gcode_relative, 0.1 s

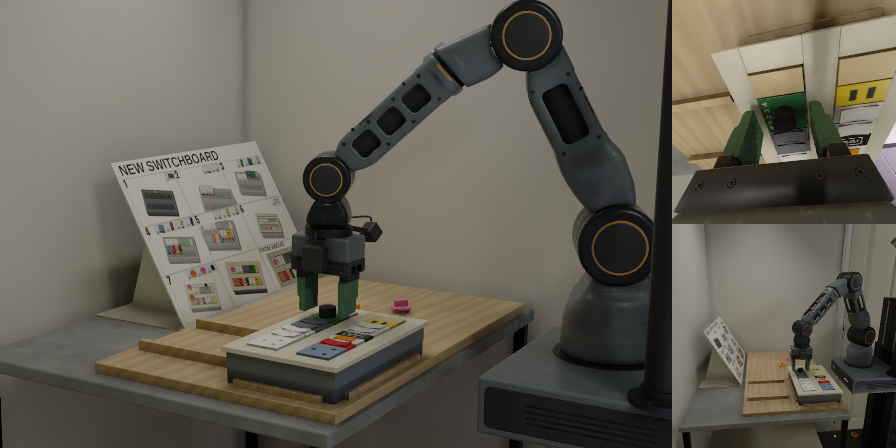R 435 159 92, 0 0 -100, -100 0 0, 54. Base. Camera -374 1537 504, 49 -85 -18, -86 -50 1

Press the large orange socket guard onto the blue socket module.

G91 G1 X0.8 Y-2.3 Z7.3
